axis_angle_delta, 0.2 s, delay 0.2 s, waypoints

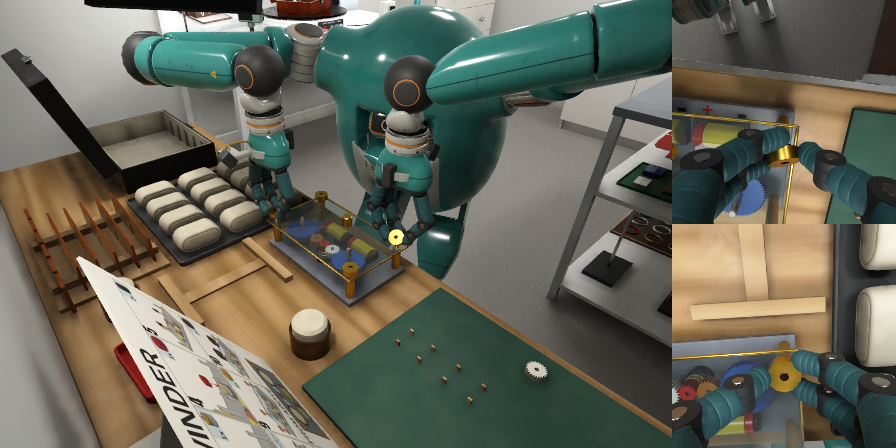R 428 -113 883, -1 1 -100, -40 -92 0, 13, tips 0 -17 145, 12 13 146, -12 12 146. L 406 108 886, -1 0 -100, 32 95 0, 11, tips 0 18 145, 12 -4 145, -12 -16 148. Base. Camera 953 273 1291, -73 -37 -57, -45 89 -1

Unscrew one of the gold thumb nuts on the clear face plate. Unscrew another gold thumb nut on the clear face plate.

right position: 0.0 0.0 0.1; rotation: 0.03 -0.05 -1.00 0.5; gripper: 0.0; thumb: 0.0 2.0 -0.9; index: 0.0 -1.7 -0.8; middle: 0.0 -1.5 -0.7
left position: 0.1 0.0 0.0; gripper: 3.2; thumb: 0.0 1.3 0.0; index: 0.0 -2.0 0.1; middle: 0.0 -1.2 -0.1
base: -0.1 0.0 0.0
